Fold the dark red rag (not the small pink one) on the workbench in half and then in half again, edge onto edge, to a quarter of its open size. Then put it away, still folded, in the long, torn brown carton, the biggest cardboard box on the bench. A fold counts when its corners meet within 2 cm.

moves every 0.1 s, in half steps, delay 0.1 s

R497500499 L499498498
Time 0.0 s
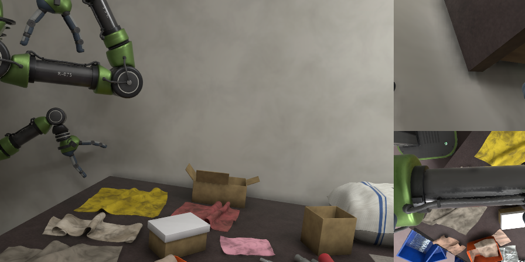C508 R392483493500600500584500554126t500425646i512574647m488574647e437506520 L392593598580554526458582460126t500575645i512426647m488426647e285591562

R505502497491498505500 L503494496
R515506494477496513500t500501500i500499500m500499500 L508488493497498499500t500499500i500501500m500501500
R532510492455492522500t500503501i500498501m500498501 L517482489496498497500t500497501i500502501m500502501
R551516493435488531500t500506503i500495502m500495502 L526476486494498497500t500493503i500505502m500505502
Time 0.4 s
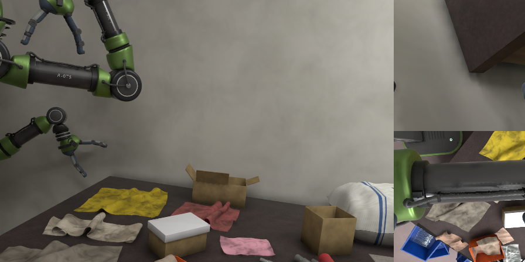C508 R393484492496600493583507555126t500426646i512573647m488573647e436508520 L393592598580554526458581459126t500575646i512427647m488427647e286591563

R566522496421482534500t500502501i500499501m500499501 L538474482493496495500t500498501i500502501m500502501
R575526500415476533500t500506502i500496501m500496501 L545472478491496496500t500495501i500504501m500504501
R582528503413470529500t500498499i500502499m500502499 L551472477488494495500t500502499i500499499m500499499
R585530506416466526500t500505501i500496501m500496501 L555472475486494496500t500495501i500504501m500504501
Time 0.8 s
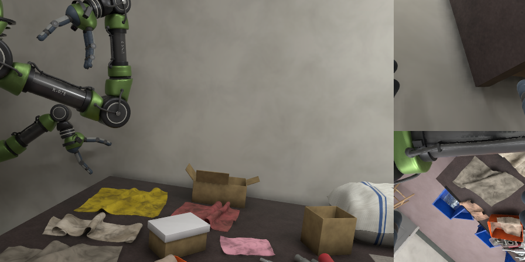C508 R404487490479584450572548550122t500431648i512570648m488570648e427531525 L399588594580554526461580455122t500569647i512430648m488430648e292591565

R588532511417464523500t500499497i500500498m500500498 L555474475486494496500t500501498i500500498m500500498
R590532514420460521500t500502501i500498501m500498501 L556476474486494496500t500496501i500503501m500503501
R594532517423456517500t500509502i500493502m500493502 L555478475486496496500t500490502i500508502m500508502
R596532518427454517500t500500499i500501500m500501500 L556478474486496496500t500499500i500501500m500501500
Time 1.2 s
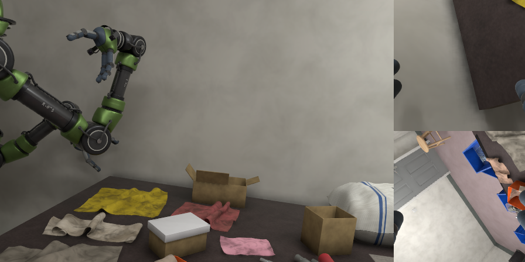C508 R419491491483548414553578533120t500432647i512569648m488569648e412554522 L408584590580554525464577447119t500568647i512432648m488432648e301591568

R599530519429452516500t500505500i500496500m500496500 L554478473487496498500t500495501i500505501m500505501
R602528519431450515500t500495497i500503498m500503498 L555480472487494498500t500504497i500497498m500497498
R605526517435448515500t500498498i500500498m500500498 L554480470487494498500t500503498i500496498m500496498
R608522518440446515500t500499499i500502499m500502499 L554482470487494498500t500497500i500502500m500502500
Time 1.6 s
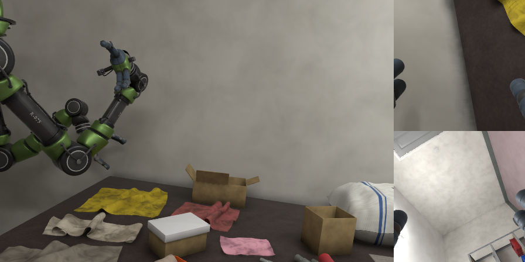C508 R437495493506507400537592509114t500435647i512566648m488566648e399570514 L418581585580555523467573440112t500564647i512435648m488435648e311590570

R608518518442446516500t500509502i500495501m500495501 L552482469485496497500t500500499i500501499m500501499
R607514521447444515500t500502499i500498499m500498499 L552484469486496499500t500496501i500503501m500503501
R607510521450444516500t500503500i500498500m500498500 L552484469486496499500t500490501i500507501m500507501
R606506519452444517500t500508501i500493501m500493501 L551484468486496499500t500500499i500499500m500499500
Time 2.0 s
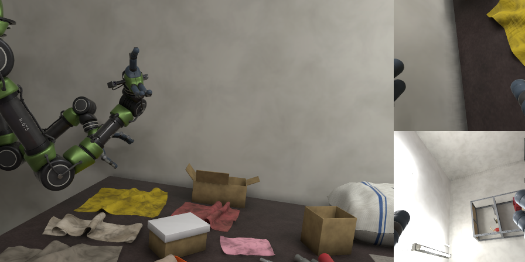C508 R457498496537478410528595488108t500438647i512563648m488563648e390580503 L427578580580556521469568434110t500563647i512436648m488436648e320588570

R605500520453446519500t500499500i500501500m500501500 L550484466486496499500t500495500i500504500m500504500
R601498522454446521500t500504500i500497500m500497500 L549484464485496501500t500503498i500499498m500499498
R599496523456448524500t500496498i500500498m500500498 L549484464485496501500i500501499m500501499
R595496523457448526500t500502500i500499500m500499500 L549482464485496501500t500501499i500498499m500498499
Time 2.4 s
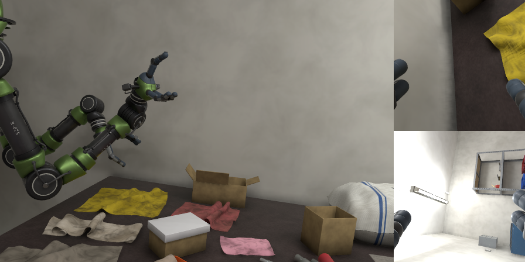C508 R476498500565463434523593471104t500441647i512561648m488561648e385584494 L435576574579559518471562427102t500559646i512440647m488440647e328586570

R592496522458450528500t500509501i500493501m500493501 L546484463485496501500t500493501i500504501m500504501
R587498521457452530500t500502500i500499500m500499500 L545484462485496501500t500498500i500503500m500503500
R584506520457454535500t500504500i500496500m500496500 L543484458485496501500t500497500i500502500m500502500
R580514517458458539500t500497499i500502499m500502499 L543482458485496501500t500492500i500506500m500506500
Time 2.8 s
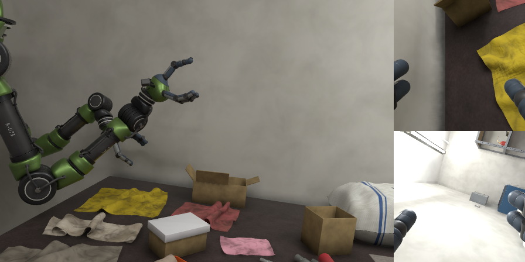C508 R492498505587464465518588455095t500445647i512557648m488557648e384586488 L443573567578561515472555421098t500556646i512442647m488442647e336582569

R576522513458462544500t500503500i500498500m500498500 L540482457484496504500t500501500i500499500m500499500
R574532510457468546500t500497499i500502499m500502499 L539482458484496504500t500495500i500504500m500504500
R571542504459472550500t500502500i500498500m500498500 L538482456484498504500t500503499i500502499m500502499
R568552499461476553500t500499499i500498499m500498499 L535482456484498504500t500497500i500501500m500501500
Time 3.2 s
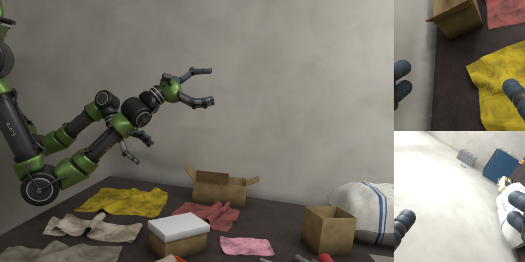C508 R506504507598484491507579439096t500444646i512557647m488557647e390584484 L450571560576564511472547416092t500553646i512444647m488444647e343579568

R565564494463480557500t500502500i500498500m500498500 L536482453484498504500t500492500i500505500m500505500
R564572492464484559500t500508500i500494500m500494500 L533480452484496504500t500499500i500500499m500500499
R560580490464488563500t500501500i500499500m500499500 L530480451485496506500t500499500i500501500m500501500
R555584492465490565500t500505500i500495500m500495500 L529478450485498506500t500503500i500500499m500500499
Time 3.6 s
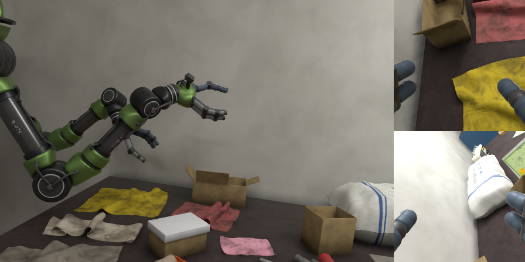C508 R518516507599516503492564424088t500448646i512554647m488554647e400580482 L456568552573568507473538412085t500549646i512447647m488447647e349575566

R549586494467492568500t500498500i500499500m500499500 L529478450485498506500i500503500m500503500
R545588498468494570500t500500499 L527478449485498506500t500500499i500501500m500501500
R536586503468496575500t500501500i500499500m500499500 L524476448486498508500i500501500m500501500
R525584509467496577500t500506500i500496500m500496500 L521474447486498508500t500494500i500504501m500504501
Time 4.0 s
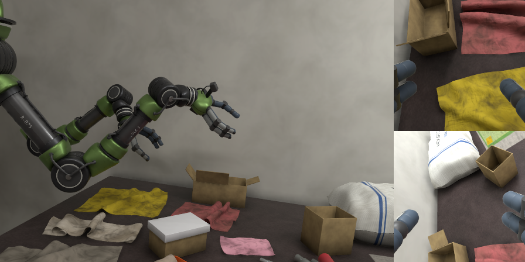C508 R527532505584554500474542413086t500449646i512552647m488552647e413572481 L461565543570571502473530409086t500551646i512448646m488448646e355570563

R510576518465498581500t500502500i500498500m500498500 L518476449486498508500t500498500i500502500m500502500
R495566523464498584500t500507500i500494500m500494500 L515478453488498507500t500494500i500506500m500506500
R482548526464500577500t500501500i500499500m500499500 L511482462489500506500t500501500i500502500m500502500
R474530523469500565500t500498500i500499500m500499500 L508486473491500505500i500501500m500501500
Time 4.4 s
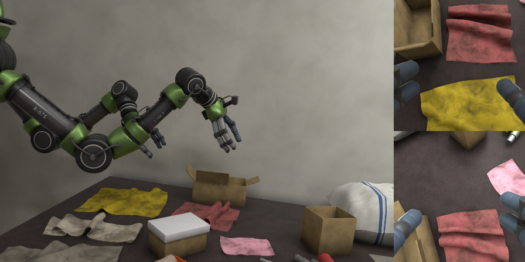C508 R529547508551585488462510408077t500454646i512548647m488548647e426558486 L464561534567574498473522406077t500546645i512452647m488452647e360565560

R475514516478502544500 L504490482t500503500
hold
hold
hold
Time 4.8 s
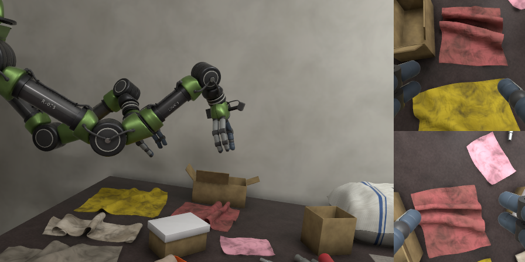C508 R525550510528593478462489408080t500451646i512548647m488548647e434546491 L465560531565576495472518406079t500549645i512452647m488452647e363563559

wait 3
L496498502
R496494502 L494496501
hold
hold
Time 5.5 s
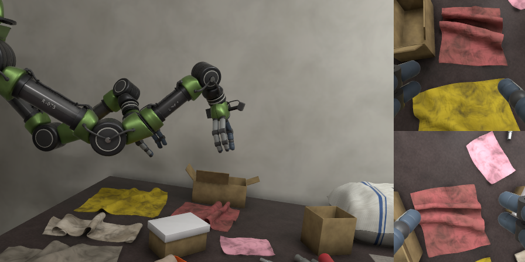C508 R525550510528593478462490408080t500451646i512548647m488548647e434546491 L465560531565575495472518406079t500549645i512452647m488452647e363563559

R496496500
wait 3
R496504502 L498504501
R496518502e500516500 L498518501e501518502
R496534502e502534499 L498534501e501536502
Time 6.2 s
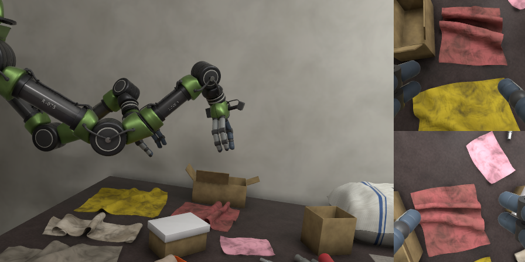C508 R525549510528593478462490408080t500451646i512548647m488548647e434546491 L465560531565575495472518406079t500549645i512452647m488452647e362563559

R497546499e503546501 L496546502e503550501
R498542501e504544500 L498542501e503546501
R497526499e503528501 L498528501e503532501
hold
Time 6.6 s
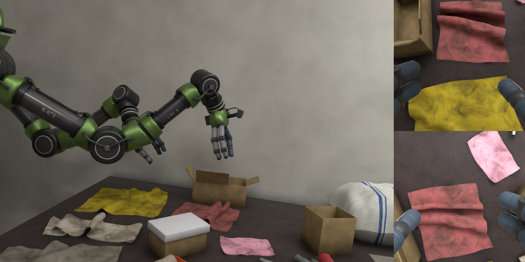C508 R525557510528593478462489408080t500451646i512548647m488548647e434553491 L465567531565576495472518406079t500549645i512452647m488452647e362570559

hold
hold
R498500501
hold
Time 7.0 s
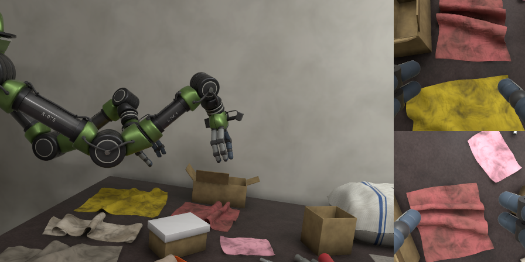C508 R525558510528593478462490408080t500451646i512548647m488548647e434555491 L465568531566575495472518406079t500549645i512452647m488452647e363572559

hold
R502526504502498504500t500501500i500499500m500499500 L518518495497500499500t500499500i500501500m500501500
R508554507505498504500t500505500i500496500m500496500 L539540488495502498500
R514580508507498508500t500502500i500499500m500499500 L557558483t500495500i500503500m500503500
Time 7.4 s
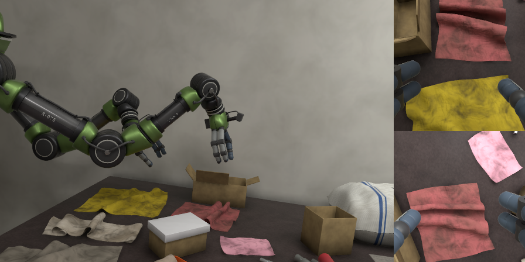C508 R525559511528593478462490408080t500451646i512548647m488548647e434555491 L466569531565575495472518406079t500549645i512452647m488452647e363572559

R516586507508500507500t500506500i500495500m500495500 L565562480495504498500t500498500i500502500m500502500
R514588508508498507500t500500499i500499500m500499500 L565562480495504498500t500496500i500503500m500503500
R512586509507498505500t500501500 L563562481495504498500t500499500
R514584508507498505500 L561560482495502498500i500501500m500501500
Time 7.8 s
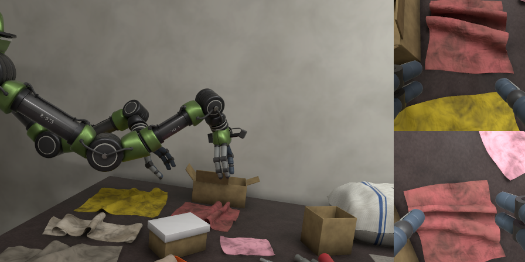C508 R528573512524595482463492407072t500456646i512544647m488544647e432558490 L476579527565575491470515406074t500546645i512455647m488455647e366569558

R514586508507500505500t500501500i500499500m500499500 L561562482495502498500t500499500
R514586508507500508500 L561562482494502497500i500501500m500501500
R512586509507498508500 L559562483494502497500
R511580508506498506500 L545564487495502498500
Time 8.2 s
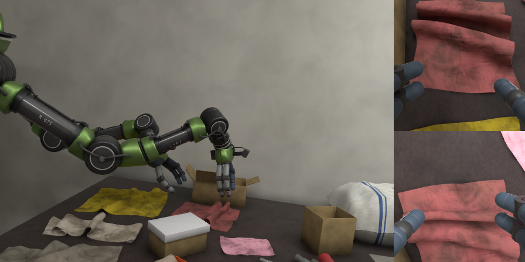C508 R530588513520597486464495407072t500455645i512544647m488544647e432559489 L487590524565575488469512406072t500545645i512456647m488456647e371562557

R506578506 L532564492
R502574504 L513566495
R498568501 L504564498
R496554502 L497554499
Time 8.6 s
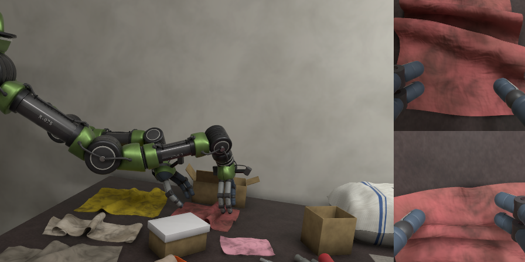C508 R532602514518598489465496407071t500456645i512544647m488544647e432559488 L494601522566574486468510406071t500544645i512456647m488456647e377553557

R496536500 L496538502
R498520501
R497508499 L494510501
hold
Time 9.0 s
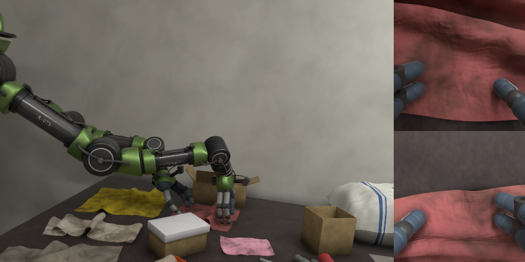C508 R532609515518598489465496406070t500456645i512544647m488544647e431560488 L494608521566574485468510406071t500544645i512456647m488456647e378550557

hold
Rt500499501 Lt500501501
hold
R497506499500500500500 L492506502
R498506496m500499500 L490506503503500505500
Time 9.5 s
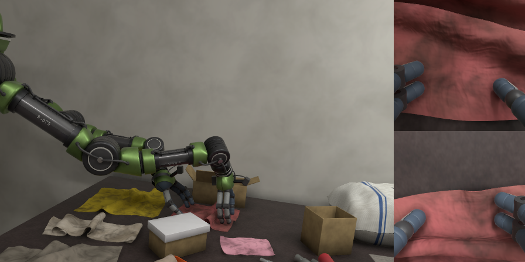C508 R532609515518598490465497406070t500456645i512544647m488544647e431560488 L494608521566573485469509405070t500544645i512456647m488456647e378550557

R500504496501500502500 L484504504502500508500
R501504493 L477504504503500514500t500501500
R501504493500500504500 L471504505504500516500
R501504490t500499500 L468502504506500519500t500501500
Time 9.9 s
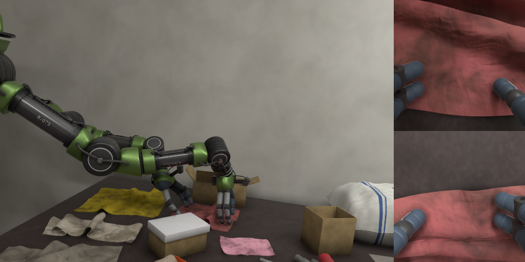C508 R532609514518598491465498406071t500456646i512544647m488543646e431560488 L493608522564576485469508405071t500544646i512456647m488456647e378551557

R501504490500500504500 L466504505505500522500t500501500
R503504489 L464504506506500524500
R501504490500502504500t500501500 L465504508506498524500m500501500
R500504488500502504500m500501501 L465504508507498526500
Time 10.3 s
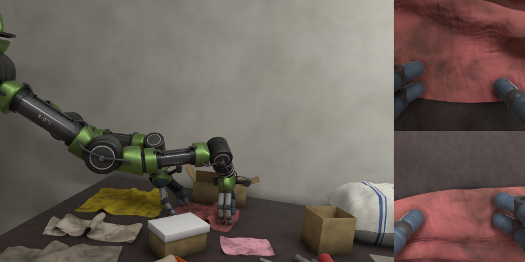C508 R533609513516598492465498406072t500454646i512544647m488542646e433558487 L488608523555583487468507406071t500544646i512456647m488456647e378551557

R500504488t500502500 L467504507507498526500
R500504488500500504500m500502501 L466504505506500524500
R501504490t500503500 L469504506505500522500
R500504491500500504500m500503501 L471504505506500519500
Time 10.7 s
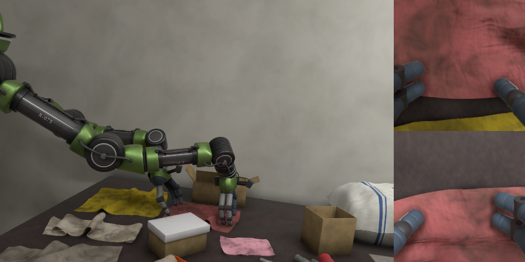C508 R533609512514599492465497406071t500454646i512544647m488541647e434556486 L483608524544590491468506405071t500545646i512456647m488457647e379548556

R499504494t500503500m500503500 L476504506505498518500
R499504494
Rm500503500 Lt500500499
Rt500503500m500503500 L492504502
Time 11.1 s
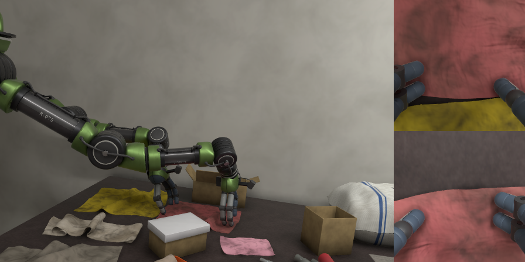C508 R534609511512599493465497406071t500455645i512544647m488543647e435554486 L480608525535593493468505405071t500545646i512456647m488457647e381545556

R496504497
hold
L494502501
L496494502t500500501
L503486501500500500500
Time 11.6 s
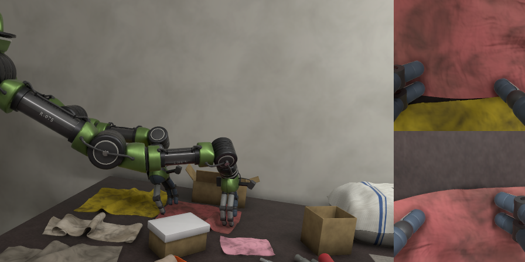C508 R534609511512599493465498406071t500456645i512544647m488544647e435554486 L480609525534594494468505405071t500545645i512456647m488457647e381545556

L509486500500500496500
Rm500501501 L515492499501502493500
L509506500501502493500
Rm500500501 L504514500
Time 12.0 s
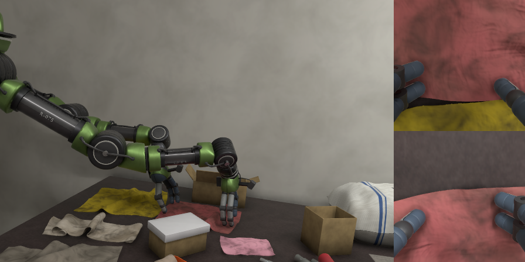C508 R534609511512599493465498406071t500456645i512544647m488544647e435554486 L482607524536593494468506405071t500545646i512456647m488457647e382542556

R500504496 L498512501501500497500
R505504493t500501501
R513506491499500498500m500501500
R517506489498500496500
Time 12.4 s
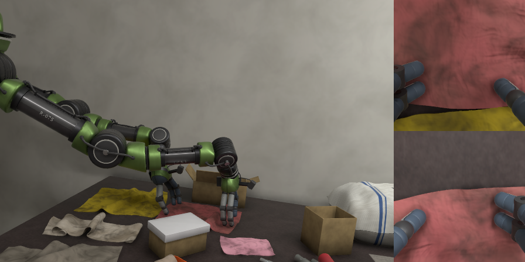C508 R534609511512599492465497406070t500457645i512544647m488544647e436553486 L483608524538592493468506406071t500545645i512456647m488457647e383539555

R518506488497500495500m500500499 Lt500499500
R517506489497500495500
R511506492
Rt500499500m500499500
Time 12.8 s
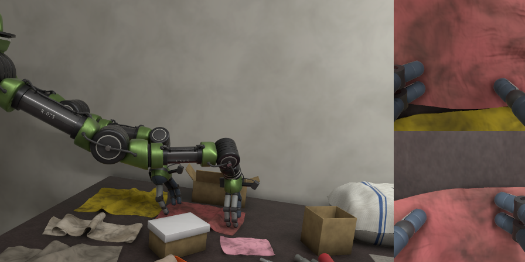C508 R537609509514599492465498406070t500457646i512544647m488544646e438550485 L483608524538592493468506406071t500545645i512456647m488457647e383539556

hold
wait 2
Rt500502500i500497500m500496501 Lt500497501i500503500m500503500
Rt500507499i500495499m500494500 Lt500495500
Rt500516498i500488499m500488499 Lt500487499i500509499m500509499
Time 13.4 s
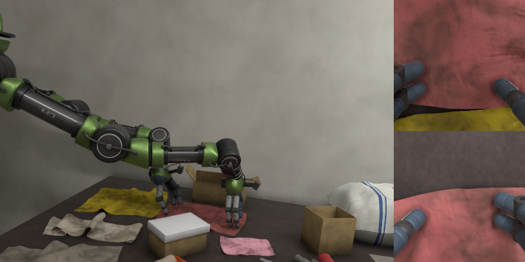C508 R538609509515599492465498406070t500456646i512542647m488543646e438549485 L483608524538592493468506406070t500544645i512457647m488458647e383539556

R499506498496500500500t500525495i500482498m500480498 L496506502t500483498i500511499m500511499
Rt500525494i500481497m500478497 Lt500477496i500516498m500516498
Rt500519495i500483497m500480497 Lt500475494i500519497m500520497
R496502500t500508499i500490499m500487499 Lt500485497i500514498m500517498
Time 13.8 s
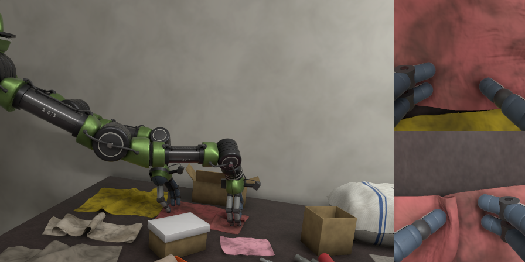C508 R539609508515598490465496406027t500481641i512524644m488526644e439548485 L483609525538592494468507406040t500526643i512470645m488468645e383539555

Rt500501501 L492502498503500501500t500509504i500497502m500500502
Rt500495504i500501502m500500502 Lm500493503
R496500500t500490504i500506502m500506502 L492502498502500499500t500511504i500494502m500493503
R496500500498500501500t500487504i500509502m500509503 L492504502502500499500t500505501m500494502
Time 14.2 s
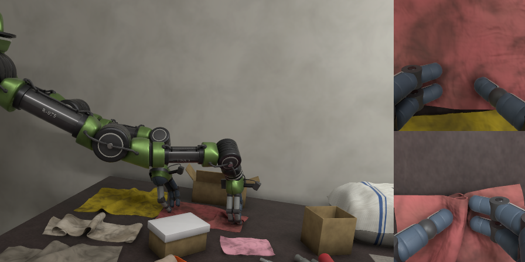C508 R539609508515598490465496406018t500483642i512518645m488518644e438549485 L483608524538592495468508406035t500525645i512473647m488474646e383538555

Rt500492503i500505502m500507503 Lt500500501i500503500m500501501
Rt500493503m500506503 L491506500503500501500t500497499i500504499m500503499
R496504500498500501500t500498502i500497501m500500502 L493506499504500500500t500491498i500508498m500508498
Rt500503500i500495499m500497500 Lt500483494i500513496m500515496
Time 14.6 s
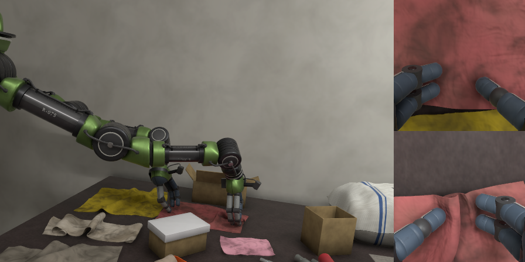C508 R539609508515598489465495406030t500477645i512525647m488524646e439548486 L483608524539592496468509406033t500525645i512475646m488473646e383540555

R496506500496500502500t500511496i500490497m500490497 L494504501504500500500t500479492i500516495m500518495
Rt500520493i500485495m500483495 L493502499504500500500t500483493i500514496m500517495
R497504499496500502500t500520492i500485495m500483495 L493500499505500497500t500491497i500509498m500511497
Rt500515494i500487496m500486496 L495498498505500497500t500497501i500504500m500505500
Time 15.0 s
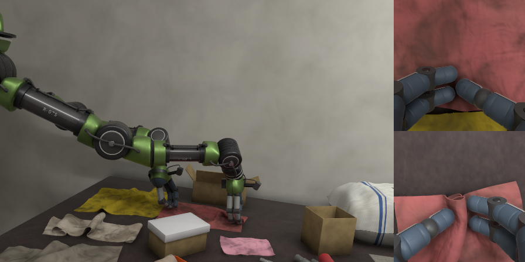C508 R539610508514598488465493407006t500490641i512513644m488514643e439547486 L483609524539592499468512406000t500504637i512491641m488491641e382541554

R496498502496500500500t500509497i500491498m500490498 L495498498505500497500t500502504i500500502m500500502
R496498500496500500500i500492498 L495498498508500498500t500498502i500503501m500503501
R496498500496500500500t500505499i500494498m500494499 L495498498508500498500
Ri500494498 L496500500t500498500i500503500m500502500
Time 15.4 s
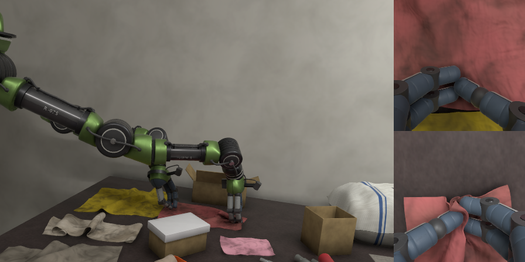C508 R539610508513598486465491407000t500495640i512509643m488508643e440545487 L483609524540592502468516407000t500503640i512493643m488493643e381544553

R496500500498500501500t500504499i500495499m500496499 Lt500512506i500493504m500492505
Rt500502501i500497500m500497500 Lm500490505
Rt500503500i500496499 Lt500508505i500496503m500494505
Rt500506498i500493498m500494498 Lt500500501i500501500m500497502
